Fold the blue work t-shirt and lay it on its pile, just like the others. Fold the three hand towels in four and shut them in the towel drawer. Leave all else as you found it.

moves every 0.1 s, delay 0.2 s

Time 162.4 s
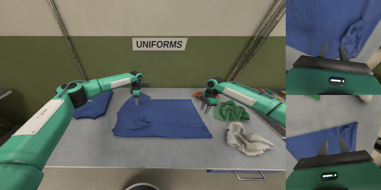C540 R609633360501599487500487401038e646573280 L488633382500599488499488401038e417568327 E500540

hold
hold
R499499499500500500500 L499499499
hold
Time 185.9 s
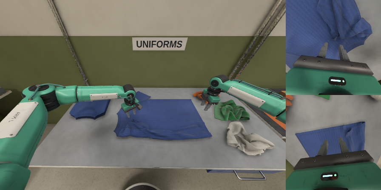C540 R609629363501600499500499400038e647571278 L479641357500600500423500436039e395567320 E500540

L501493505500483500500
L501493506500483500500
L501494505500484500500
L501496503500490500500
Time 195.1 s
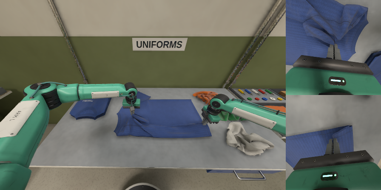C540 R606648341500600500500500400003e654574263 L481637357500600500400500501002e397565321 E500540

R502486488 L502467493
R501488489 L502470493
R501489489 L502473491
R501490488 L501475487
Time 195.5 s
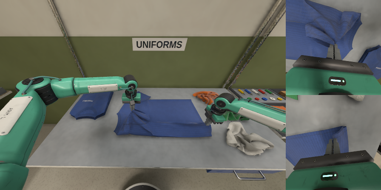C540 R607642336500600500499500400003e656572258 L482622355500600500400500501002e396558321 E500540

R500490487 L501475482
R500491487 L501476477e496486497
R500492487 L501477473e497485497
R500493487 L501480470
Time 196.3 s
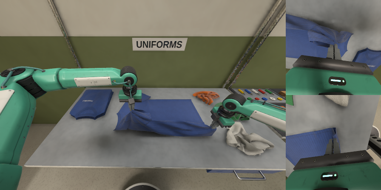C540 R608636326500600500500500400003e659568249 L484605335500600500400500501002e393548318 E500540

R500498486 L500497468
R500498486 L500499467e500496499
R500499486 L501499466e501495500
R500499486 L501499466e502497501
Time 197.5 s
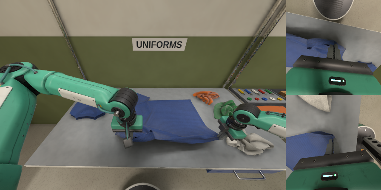C540 R609638310500600500499500400003e661563235 L485608295499600500400499501002e396545320 E500540

R500507489 L499518473e511508507
R499504493 L499511482
L499503493
hold
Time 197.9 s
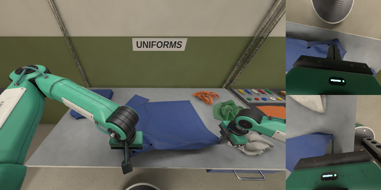C540 R609641306500600500499500400003e661562232 L485615285499600500400499501002e401548323 E500540

hold
hold
hold
hold
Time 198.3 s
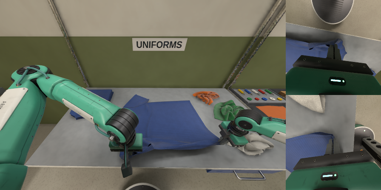C540 R609641305500600500499500400003e661562232 L485615284499600499400499501002e401549322 E500540

hold
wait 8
R500496504 L500492510
R500492509 L501485521
R500491512 L502482526
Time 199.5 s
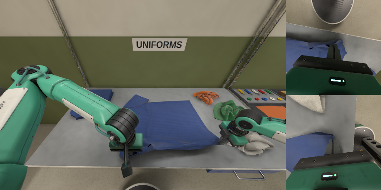C540 R609640306500600500499500400003e661562232 L485615285499600500400499501002e400548322 E500540

R500492512 L502484526
R500493511 L502487525
R501494510 L501489525
R500496511 L501492526
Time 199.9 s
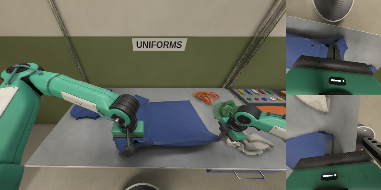C540 R610637311500600500500500400003e661564236 L486608296499600499400499501002e397545320 E500540

R500497511 L501495526
R500498511499500500500 L501498526e498499499
R500499511497500500500 L501500527
R500500511495500500500 L500502528
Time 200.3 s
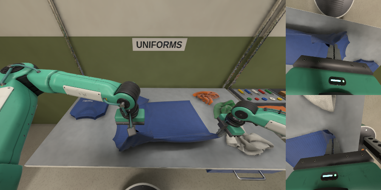C540 R610636316500600500499500400003e661565240 L487605308500600499400500501002e395545319 E500540

R499501512495500499500 L500504528
R499501512495500499500 L500506528
R499502511495500500500e495504522 L501507528
R499502510495500500500 L501507527
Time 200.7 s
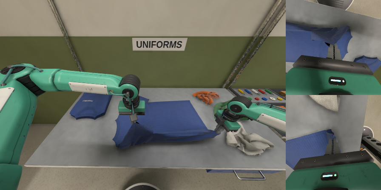C540 R610637321500600493499493400003e659568248 L488606320500600499400500501002e395547320 E500540

R499502510495500500500 L500508526
R499503509495500500500 L500509525
R499504509495500500500 L500510524
R499504509495500500500 L500512523
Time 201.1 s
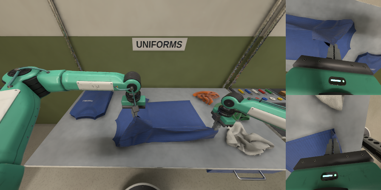C540 R610638326500599485499485401003e657570256 L488610332500600499400500501002e397550321 E500540

R499505509495500500500 L500514523e505507503
R499507509495500499500 L500517522e508508504
R499508508495500499500 L500519521
R499508508495500500500 L500520520
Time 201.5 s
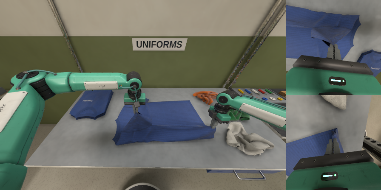C540 R611641330500597477499477403003e654572263 L489615343500600499400500501002e399554322 E500540

R499508507495500500500 L500521519
R499508507495500500500 L500522517
R499508506495500500500 L500523516
R499508504496500500500 L499523514
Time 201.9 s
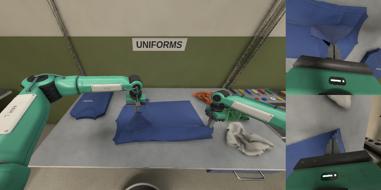C540 R610645334500595470499470405003e651575270 L490625352500600499400500501002e402560323 E500540

R499508504497500500500 L500523512
R499508503497500500500 L500524511
R499508503497500499500 L500525510
R500508503497500499500 L500526509
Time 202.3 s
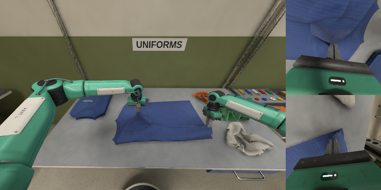C540 R610649337499593464499464407003e649578274 L490636358500600499400500501002e405565324 E500540

R499508503497500500500 L500526508
R499508502498500500500 L500528507
R499508501498500500500 L500527505
L499516502
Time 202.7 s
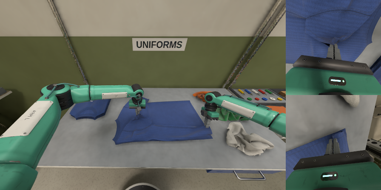C540 R611653338500591460499460409003e646580278 L490647363500600499400500501002e408572325 E500540

R500501499 L499504500
hold
hold
hold
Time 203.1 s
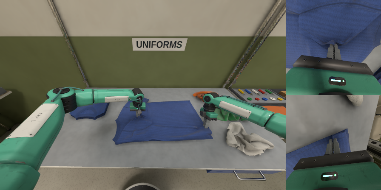C540 R611655339500591458499458409003e646581278 L490654364500600500400500501002e409575324 E500540

hold
hold
R498494497501500500500 L499488493
R498489495503500500500 L499477487
R498487494505500500500 L499472483
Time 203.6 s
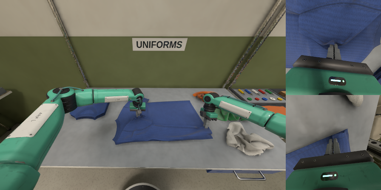C540 R610655338500591459499459409003e646580278 L490652363500600500400500501002e409574324 E500540

R498488493505500500500 L499474482
R498489493504500500500 L498476482e493485499
R498489493504500500500 L498477482
R498490493504500500500 L499478480
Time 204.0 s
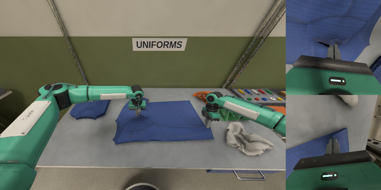C540 R610650336500594465499465406003e649578273 L490641356500600500400500501002e404567324 E500540

R498490492504500500500 L499479479
R499490490504500500500 L498480478
R499490489504500500500 L499479477
R499491489504500500500 L499480475
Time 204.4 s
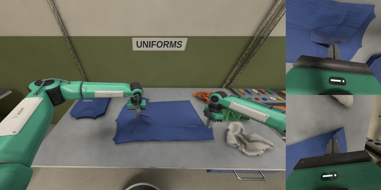C540 R610646333500596471500471404003e652575267 L490632347500600500400500501002e401562323 E500540

R499492488505500500500 L499481474
R499493488505500500500 L498483473
R499493487504500500500 L498486472
R499495487504500500500 L498491472
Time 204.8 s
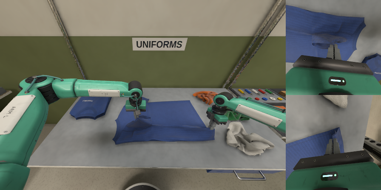C540 R609643328500598478499478402003e655573260 L489624337500600500400500501002e398557322 E500540

R500497487505500500500 L498494473
R500499486506500500500 L499496472e498494499
R499499485506500500500e505492483 L499497470e500496500
R499499485506500500500 L498498469e501500500
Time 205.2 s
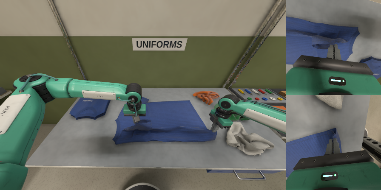C540 R610641323500599485499485401003e658570253 L489620325500600500400500501002e397555321 E500540

R499498485506500500500 L498498470
R499500484506500499500 L498500469
R500500485506500499500 L499499469
R500501486505500500500 L499501469
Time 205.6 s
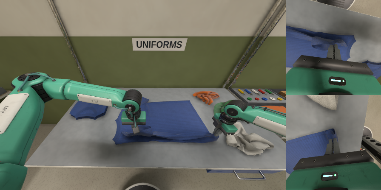C540 R609642316500600494499494400003e660567244 L489621312500600500400500501002e397555321 E500540

R499502486503500500500 L499504469
R499504488 L499508474
R499505492 L499510482e506504502
R500502500498500500500e499503506 L499507497
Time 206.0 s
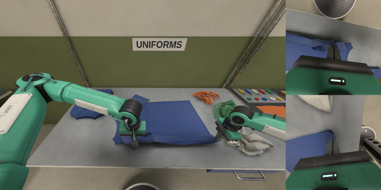C540 R609643311500600499499499400003e661565238 L488623300499600500400499501002e399557323 E500540

R499498507495500500500e499502516 L499502513
R498495513495500500500e496504523 L499500526
R498496517495500500500 L499501533
R499495518495500500500 L500500535
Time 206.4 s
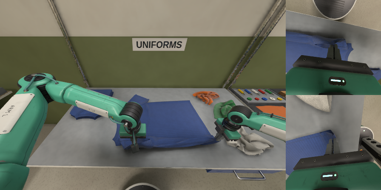C540 R609644314500600494499494400003e660566243 L488625304499600499400499501002e399556322 E500540

R499496518495500500500 L501500534
R499498516495500500500 L500502531
R499500513494500500500 L500505528
R499502512494500500500 L500510525
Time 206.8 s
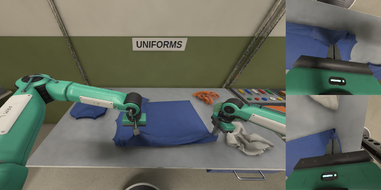C540 R609643321500599485499485401003e658570252 L489625319500600499400500501002e397557322 E500540

R499505512494500500500 L500514523
R499507511494500499500 L500518522
R499508510494500499500 L500519522
R499508510494500500500 L500520521
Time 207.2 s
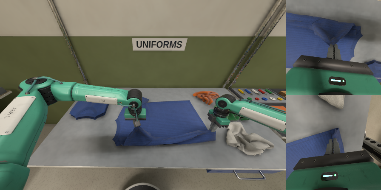C540 R610645327500597476499476403003e655573261 L490631330500600499400500501002e398561322 E500540

R499509509494500500500 L500521520
R499509508494500500500 L499521519
R499508507495500500500 L499521518
R499508507495500500500 L500521517
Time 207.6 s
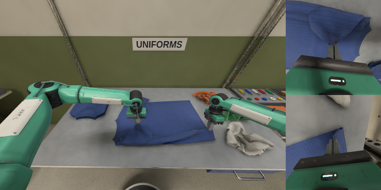C540 R610649331500594467500467406003e651576269 L490641339500600499400500501002e401566323 E500540

R499509506495500500500 L500522516
R499510506495500500500 L499524515
R499510505495500499500 L499523513
R499506502 L500514508
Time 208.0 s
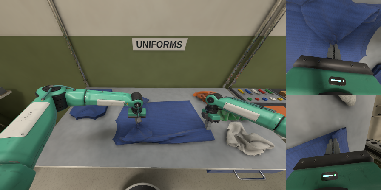C540 R609653335499592460500460408003e648579275 L490651347500600499400500501002e403572323 E500540

hold
R500498499
L499498498
hold
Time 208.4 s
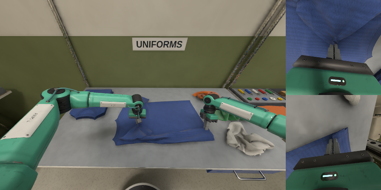C540 R610655335500591458499458409003e647580277 L490654349500600500400500501002e405574323 E500540

hold
hold
hold
R499495499502500500500 L499486493
R499491498504500500500 L499474487
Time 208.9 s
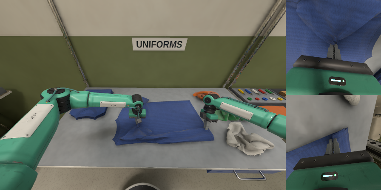C540 R610655335500591458499458409003e647580277 L490654349500600500400500501002e404574323 E500540

R499489496505500500500 L498469484
R500489495504500500500 L498470483e493483499
R499490495504500501500 L498472482e494483499
R499490495505500501500 L499474482e495485499
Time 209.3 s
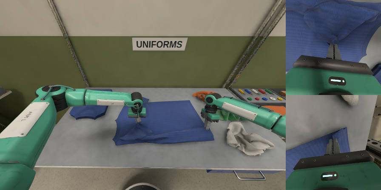C540 R610652335500593463499463407003e649578273 L490644344500600500400500501002e401567323 E500540

R499490494505500500500 L499475480
R500490493505500500500 L498476479
R499491493505500500500 L498478479
R499491492505500500500 L498480478
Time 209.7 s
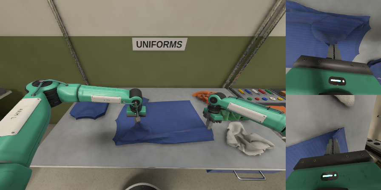C540 R609648333500595469500469405003e652576268 L490633336500600500400500501002e399561322 E500540

R499490491506500500500 L498480477498500500500
R500489490507500500500 L498479475497500500500
R500488488508500500500 L498480473497500500500
R499488487508500500500 L498481472497500500500
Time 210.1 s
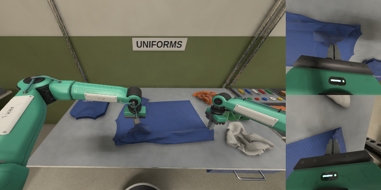C540 R610645329499597478500478403003e655573261 L489625326500600498400500501002e397557321 E500540

R499489486508500500500 L498482471497500500500
R499491485508500500500 L498484471497500500500e498490499
R500492484508500500500 L498488470496500500500
R500494484507500500500 L498491470496500500500
